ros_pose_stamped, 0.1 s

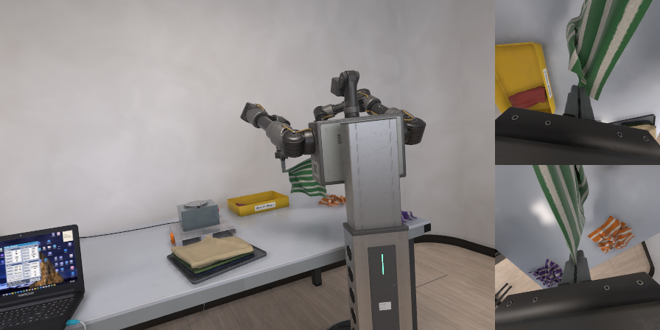R 531 24 320, 0 0 -100, 100 0 0, 2. L 531 269 282, 0 0 -100, -100 -7 0, 2. Base. Camera -1228 448 545, 99 2 -12, 1 -99 -11
right_pose: {position: {x: 0.5307, y: 0.0242, z: 0.3203}, orientation: {x: 0.706, y: 0.708, z: 0.000, w: 0.001}}
right_gripper: {position: 0.0020}
left_pose: {position: {x: 0.5309, y: 0.2689, z: 0.2823}, orientation: {x: -0.732, y: 0.682, z: 0.000, w: 0.001}}
left_gripper: {position: 0.0020}
base: {forward: 0.0000, left: 0.0000, turn_left: 0.000}

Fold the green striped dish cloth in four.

right_pose: {position: {x: 0.5475, y: 0.0245, z: 0.3051}, orientation: {x: 0.706, y: 0.708, z: 0.000, w: 0.001}}
right_gripper: {position: 0.0000}
left_pose: {position: {x: 0.5476, y: 0.2692, z: 0.2661}, orientation: {x: -0.732, y: 0.681, z: 0.000, w: 0.002}}
left_gripper: {position: 0.0000}
base: {forward: 0.0002, left: 0.0000, turn_left: 0.000}
